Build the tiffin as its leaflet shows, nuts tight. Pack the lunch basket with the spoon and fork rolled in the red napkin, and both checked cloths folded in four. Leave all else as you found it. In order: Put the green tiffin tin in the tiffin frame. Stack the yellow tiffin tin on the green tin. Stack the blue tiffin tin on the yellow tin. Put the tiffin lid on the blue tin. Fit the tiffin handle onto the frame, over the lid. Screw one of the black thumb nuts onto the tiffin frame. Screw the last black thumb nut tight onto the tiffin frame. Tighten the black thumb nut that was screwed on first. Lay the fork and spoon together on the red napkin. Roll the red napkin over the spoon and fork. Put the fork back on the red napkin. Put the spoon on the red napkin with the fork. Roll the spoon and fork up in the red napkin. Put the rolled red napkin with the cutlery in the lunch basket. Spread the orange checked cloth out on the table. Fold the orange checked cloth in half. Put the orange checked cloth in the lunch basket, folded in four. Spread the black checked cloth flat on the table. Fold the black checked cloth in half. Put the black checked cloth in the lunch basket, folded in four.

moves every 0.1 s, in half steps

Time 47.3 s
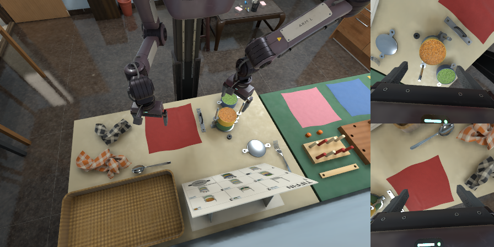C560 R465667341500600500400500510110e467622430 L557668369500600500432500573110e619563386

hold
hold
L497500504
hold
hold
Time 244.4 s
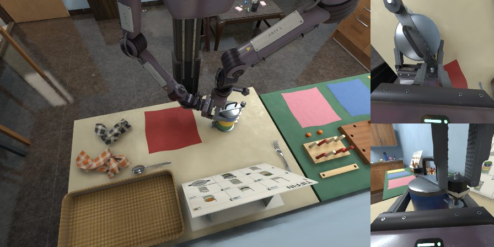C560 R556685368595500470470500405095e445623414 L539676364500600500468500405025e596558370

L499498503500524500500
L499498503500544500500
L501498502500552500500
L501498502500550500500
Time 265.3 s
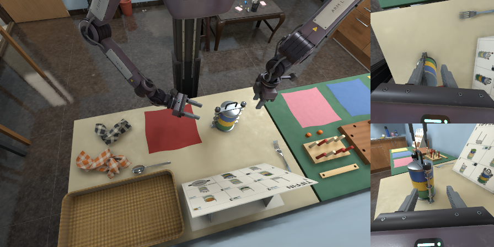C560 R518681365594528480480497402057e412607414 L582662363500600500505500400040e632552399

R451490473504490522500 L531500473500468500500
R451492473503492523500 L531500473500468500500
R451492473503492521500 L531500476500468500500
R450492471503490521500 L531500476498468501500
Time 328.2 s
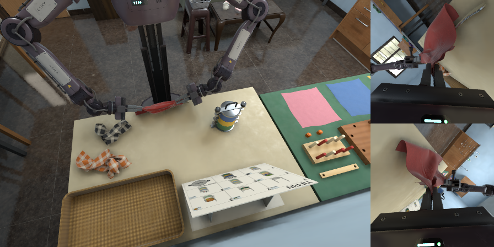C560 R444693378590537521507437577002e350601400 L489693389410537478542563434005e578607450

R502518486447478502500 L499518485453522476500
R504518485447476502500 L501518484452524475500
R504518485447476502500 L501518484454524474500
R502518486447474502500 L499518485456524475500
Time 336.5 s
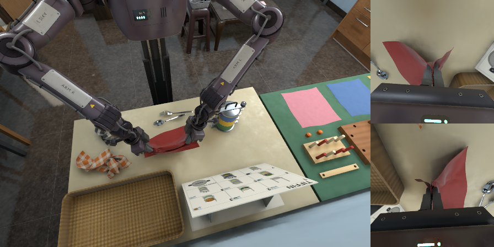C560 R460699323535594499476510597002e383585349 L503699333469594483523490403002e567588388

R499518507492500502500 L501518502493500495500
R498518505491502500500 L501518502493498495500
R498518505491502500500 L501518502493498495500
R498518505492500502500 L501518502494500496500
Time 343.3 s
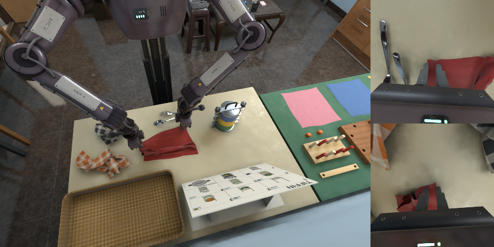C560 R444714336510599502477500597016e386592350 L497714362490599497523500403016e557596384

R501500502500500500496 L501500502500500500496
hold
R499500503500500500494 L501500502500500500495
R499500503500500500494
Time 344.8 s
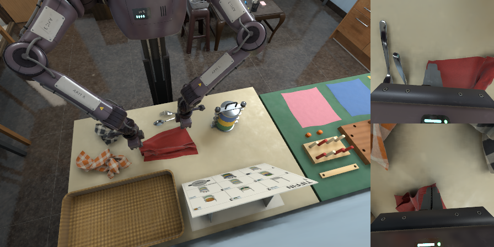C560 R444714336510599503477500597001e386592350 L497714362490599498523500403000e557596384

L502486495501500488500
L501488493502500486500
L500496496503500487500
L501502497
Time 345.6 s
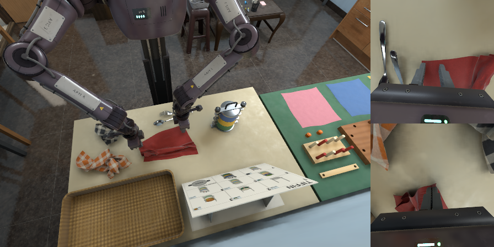C560 R443714336510599503477500597001e386592350 L497714360500600500523500403030e551596380

L500504500
L501502502
hold
hold
L501502502500500500494
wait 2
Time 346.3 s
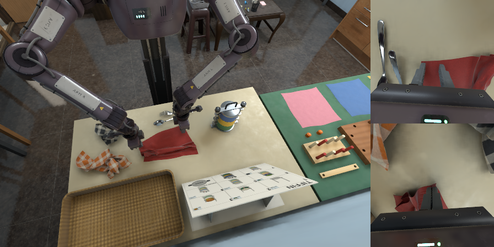C560 R443714336510599503477500597001e386592350 L497715360500600500523500403030e550597380

hold
hold
hold
L502502504500500500496
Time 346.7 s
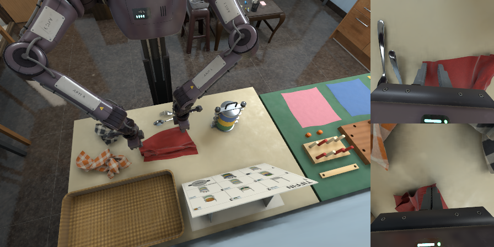C560 R443714336510599503477500597001e386592350 L497715360500600500523500403020e550597380

hold
hold
hold
L501502502498500501495
hold
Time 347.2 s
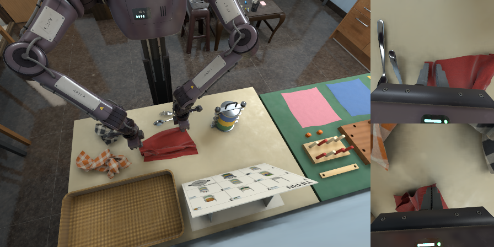C560 R443714336510599503477500597001e386592350 L497715360500600500523500403015e551597380

L502502504500500500500
hold
L501502502500500500496
hold
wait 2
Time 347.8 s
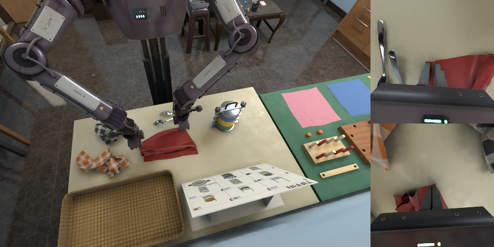C560 R443714336510599503477500597001e386592350 L497715360500600500523500403012e551597380

L502502504500500500496
hold
hold
hold
L502502504500500500495
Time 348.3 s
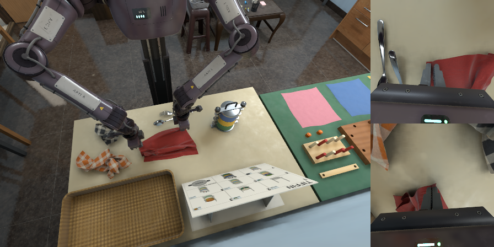C560 R443714336510599503477500597001e386592350 L497715360500600500523500403006e551597380

hold
hold
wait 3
R501482502 L503486501
R500464500 L504472498
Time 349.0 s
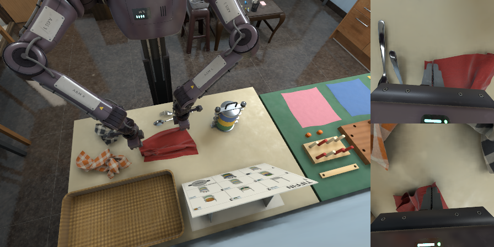C560 R443713336510599503477500597001e385591350 L497714360500600500523500403002e551596380

R502456499 L502464495499500503500
R503458501 L501464497
R503458501 L503466496499500503500
R501456497 L501466497
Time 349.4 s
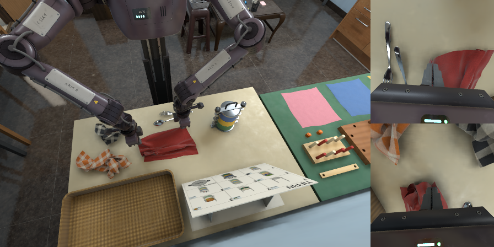C560 R444704336510599502477500597001e382586350 L498706358498600500523500403002e554591380

R501452493 L500464496499500503500
R504448485 L502464495
R505446479 L505456484499500503500
R506444477 L508448471
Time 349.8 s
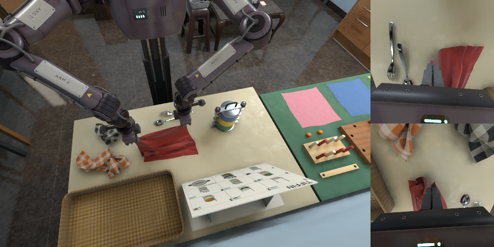C560 R444693332510599502477500597001e379580350 L498697356496600499523500403002e557586381

R507444479 L510444466499500503500
R506444477 L507444465499500503500
R506444477 L507442465499500503500
R506444477 L508442467499500503500
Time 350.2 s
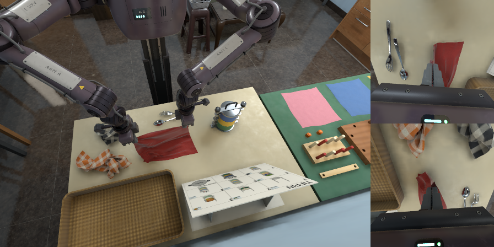C560 R446680326510599503477500597001e379574350 L500685348494600498524500403002e560579381

R505444478 L510444466499500503500e501466497
R506444477 L510444466499500503500e501466497
R506442477 L508442467499500503500e500468500
R506444477 L508444467499500503500
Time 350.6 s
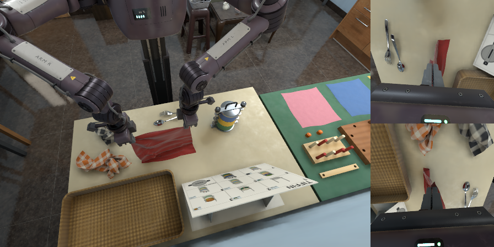C560 R447668321510599503477500597001e379568350 L501672339492600498524500403002e561571382

R506448477 L508444467499500503500
R507454474 L509446464499500503500
R508462471 L512458461
R510470466 L513470458
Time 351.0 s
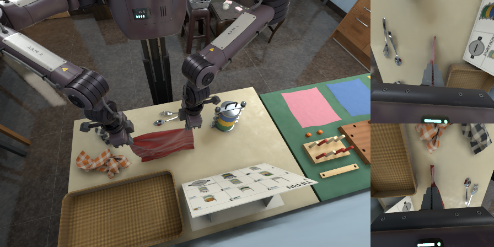C560 R448658314510599503477500597001e381564349 L504661331490599497523500403002e560566381

R509476464e529484490 L512476456
R509476464 L512476456
R509474464 L513476458
R509474464 L513476458
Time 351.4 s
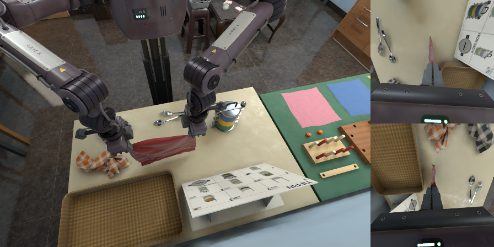C560 R450653306510599503477500597001e387561348 L506656321490599498523500403002e556563379

R510474466 L513476458
R507476470 L512478461
R505486482 L507486479
hold
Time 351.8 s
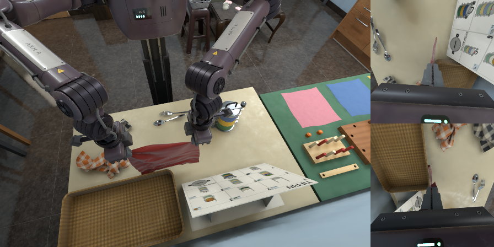C560 R452648299510599503477500597001e392559347 L508652312490599498523500403002e551562377

L502498504
hold
hold
hold
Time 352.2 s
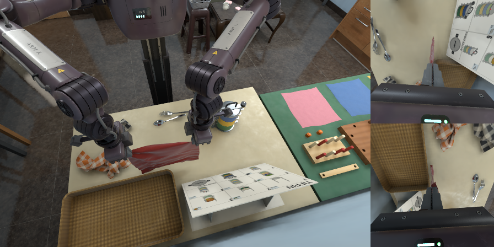C560 R452648299510599503477500597001e392559347 L509652312490599497523500403002e551562377

hold
hold
hold
hold
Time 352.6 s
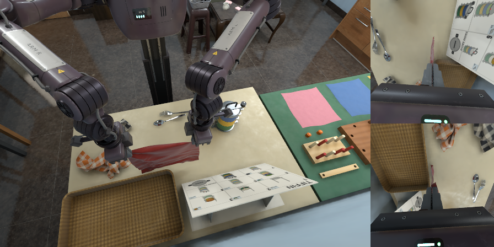C560 R452648299510599503477500597001e392559347 L509652312490599497523500403002e551562377

hold
hold
hold
hold
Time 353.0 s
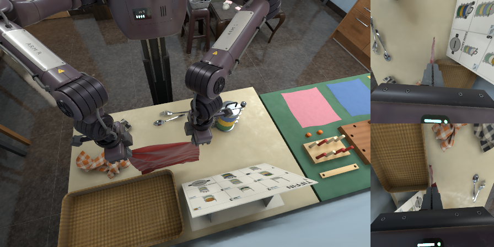C560 R452648299510599503477500597001e392559347 L509652312490599497523500403002e551562377

hold
hold
hold
hold
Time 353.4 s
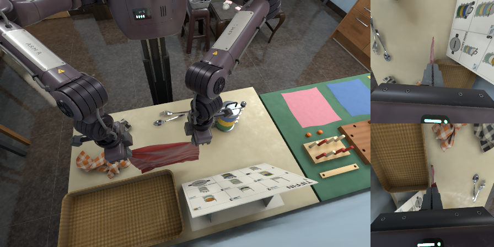C560 R452648299510599503477500597001e392559347 L509652312490599497523500403002e551562377

hold
hold
hold
hold
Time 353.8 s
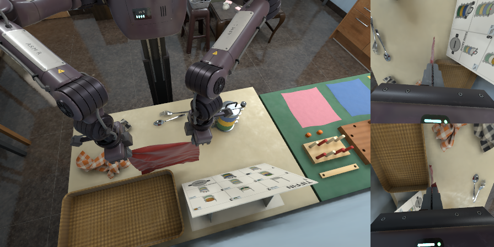C560 R452648299510599503477500597001e392559347 L509652312490599497523500403002e551562377

hold
hold
hold
hold
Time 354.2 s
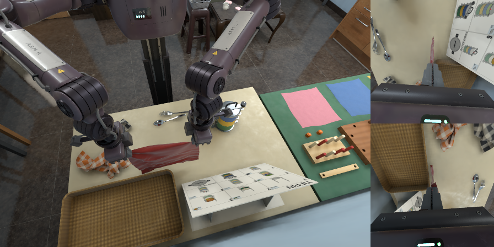C560 R452648299510599503477500597001e392559347 L509652312490599497523500403002e551562377

hold
hold
hold
hold
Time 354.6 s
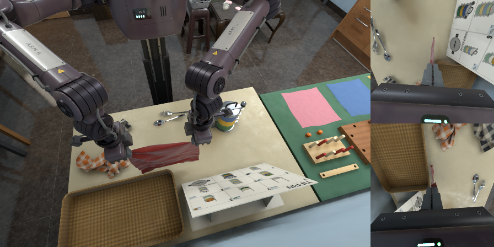C560 R452648299510599503477500597001e392559347 L509652312490599497523500403002e551562377

R499510503 L500514504
R499522503 L500528504
R501526502498500501500 L501534502
R500528504 L500532504
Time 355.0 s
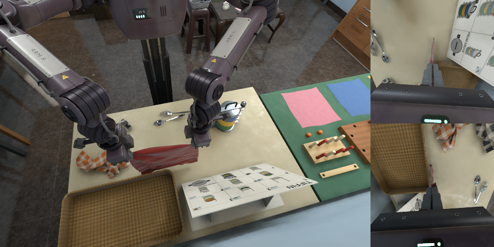C560 R452653299510599502477500597001e392561346 L508658312490599498523500403002e550564376

R495534522 L497534521
R491542540 L494538537
R490544547 L491540545499500503500
R489544550 L490542547
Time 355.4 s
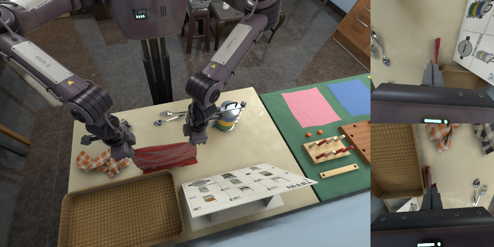C560 R450663307510599502477501597001e388565347 L507667320489599497523500403002e554569378

R490544547 L490540543
R492546546 L492542542
R490546547 L490542543
R490546547 L491542545
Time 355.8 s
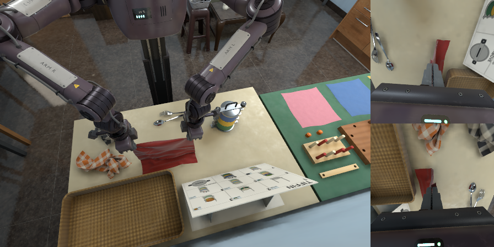C560 R448673316510599502477501597001e383570348 L504677328489599497523500403002e557574379

R489544546 L493540544
R490546547 L493540544
R490546547 L490540543
R489544546 L490540543
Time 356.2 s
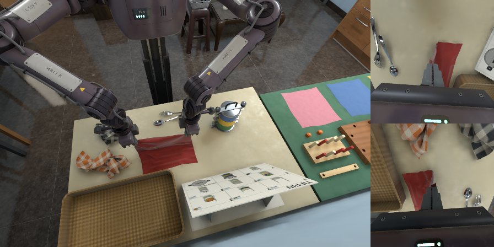C560 R445684327510599502477501597001e380575350 L502686338489599497524500403002e559579381

R489544546 L490542543
R489546546 L490542543
R490546547e499522503 L492542542
R490546547e499520503 L493540544
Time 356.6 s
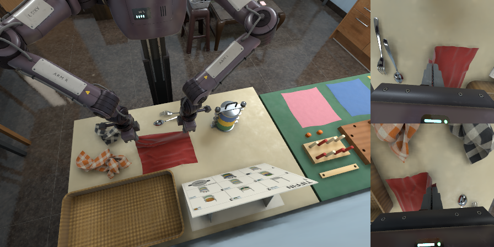C560 R443694336510599502477500597001e378580351 L500696347489599497523500403002e560585382

R490546547 L493540544
R489544546 L490540543
R489544546 L490542543
R491544545 L491540540
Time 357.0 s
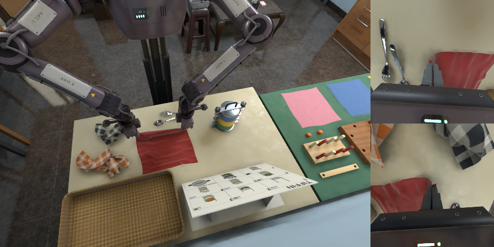C560 R440705346510599502477500597001e377586352 L498705356489599497524500403002e560591384

R494536534 L493534530499500498500
R495528522 L497526521
R495524516499500503500 L499524516501500497500
R496522515 L498522514
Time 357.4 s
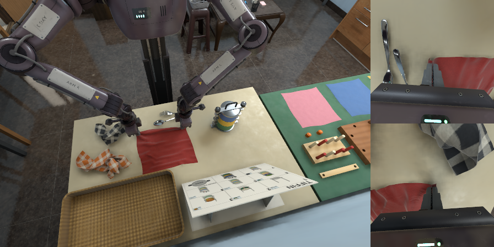C560 R439712351509600502477500597001e378590353 L497712360491600498524500403002e558595384

R500512509 L498514510
R500504504
hold
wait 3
R500498500 L503498501
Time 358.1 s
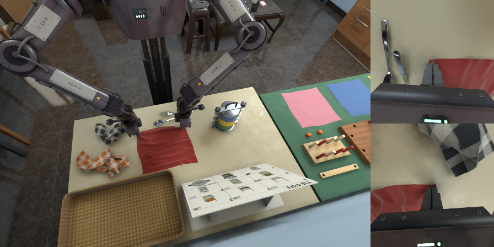C560 R439713352509600502477500597001e378592353 L497713361491600498524500403002e557596384

R502498499 L502498499
R502498499
L501500502
hold
hold
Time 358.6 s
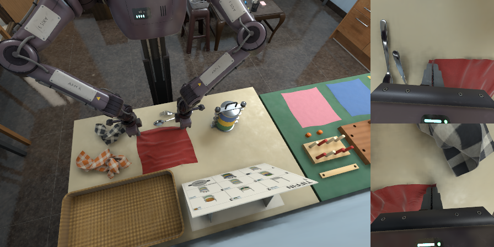C560 R439713351509600502477500597001e378592353 L497713361491600498524500403002e557596384

L501498502
L502498504499500498512
R499498503500500496500 L501498506501500497500
R499498503501500493500 L498500510501500497520
R499498503503500492500 L497500513500500496500
